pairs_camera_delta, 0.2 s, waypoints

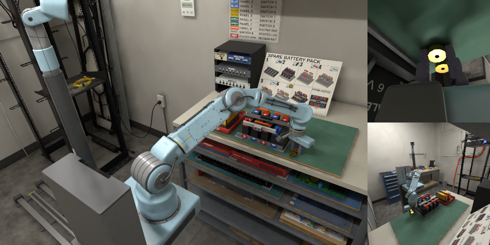R 514 121 1221, 9 84 54, 54 42 -74, 25. Base. Camera 836, -9 -84 -54

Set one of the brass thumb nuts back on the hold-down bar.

position x=-1 y=-13 z=-9 rotation rx=+0.0 ry=+0.0 rz=+0.0 grip=-24 | base forward=+0 left=+0 turn_left=+0.0
